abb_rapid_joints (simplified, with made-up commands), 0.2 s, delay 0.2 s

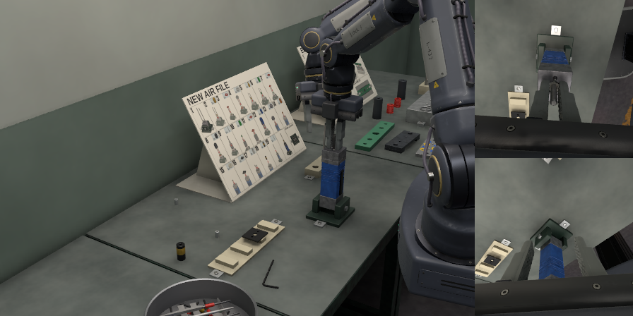R joints 17 29 11 97 -12 64 56, 430 -245 182, -18 27 -95, -83 -56 0, 53. L joints -67 52 -29 92 10 55 118, 363 -119 194, 0 0 -100, -98 19 0, 11. Torso joints 542. Base. Camera 78 1126 721, 36 -84 -41, -92 -39 -2
T_ROB_R: MoveAbsJ [17.5,29.3,10.9,97.5,-12.2,64.1,56.3], v10, fine, tool0;
T_ROB_R: g_MoveTo 52.8;
T_ROB_L: MoveAbsJ [-67.3,51.5,-28.6,92.1,10.0,55.5,118.2], v10, fine, tool0;
T_ROB_L: g_MoveTo 11.0;
Set_torso [542.1];
Set_base [0.0,0.0,0.0];

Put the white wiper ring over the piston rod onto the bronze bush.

T_ROB_R: MoveAbsJ [17.3,29.3,11.0,97.4,-12.2,64.2,56.4], v10, fine, tool0;
T_ROB_L: MoveAbsJ [-66.9,48.5,-29.4,94.5,9.0,55.6,116.8], v100, fine, tool0;
